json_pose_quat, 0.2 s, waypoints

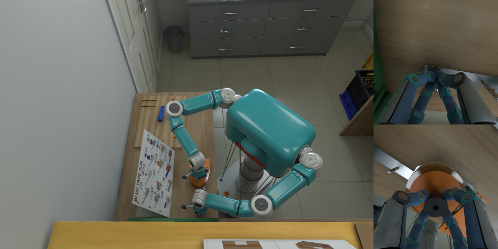R 412 -116 88, -1 -1 -100, -80 -60 1, 31, tips 0 -23 124, 23 0 123, 0 21 124, -21 0 124. L 522 21 25, 0 0 -100, 20 -98 0, 1, tips 0 8 123, 8 0 123, 0 -6 123, -6 0 123. Camera 773 310 1476, -33 -44 -83, -75 66 -5
{"right": {"position": [0.412, -0.116, 0.088], "rotation": [0.005, 0.894, -0.449, -0.003], "gripper": 0.031, "thumb": [0.000, -0.023, 0.124], "index": [0.023, 0.000, 0.123], "middle": [0.000, 0.021, 0.124], "ring": [-0.021, 0.000, 0.124]}, "left": {"position": [0.522, 0.021, 0.025], "rotation": [0.001, -0.995, -0.099, 0.000], "gripper": 0.001, "thumb": [0.000, 0.008, 0.123], "index": [0.008, 0.000, 0.123], "middle": [0.000, -0.006, 0.123], "ring": [-0.006, 0.000, 0.123]}}

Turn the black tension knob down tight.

{"right": {"position": [0.413, -0.116, 0.088], "rotation": [0.006, 0.750, -0.662, 0.000], "gripper": 0.014, "thumb": [0.000, -0.011, 0.119], "index": [0.009, 0.000, 0.118], "middle": [0.000, 0.008, 0.117], "ring": [-0.008, 0.000, 0.117]}, "left": {"position": [0.523, 0.021, 0.024], "gripper": 0.000, "thumb": [0.000, -0.003, 0.117], "index": [-0.007, -0.005, 0.114], "middle": [-0.002, 0.006, 0.116], "ring": [0.006, -0.004, 0.115]}}
